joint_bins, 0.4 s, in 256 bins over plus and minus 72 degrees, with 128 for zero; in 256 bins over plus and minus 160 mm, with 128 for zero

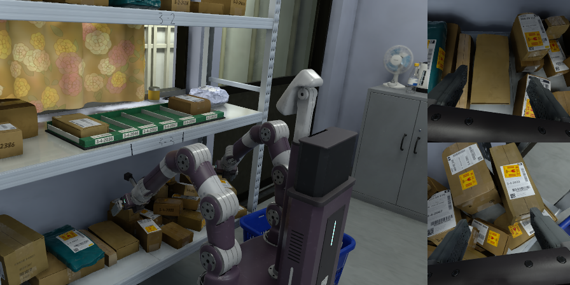R joints 13 2 20 111 -60 17 -98, 491 -347 219, 53 -38 -76, -64 -76 -7, 94. L joints -3 7 27 101 -96 -4 -92, 567 149 195, 69 -10 -72, -20 -98 -5, 94. Torso joints 231. Base. Camera -564 1040 956, 60 -74 -31, -76 -64 7

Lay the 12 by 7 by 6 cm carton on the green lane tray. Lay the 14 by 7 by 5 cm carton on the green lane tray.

119 136 132 110 119 117 136 255 104 145 142 85 141 161 145 255 128 128 128 128
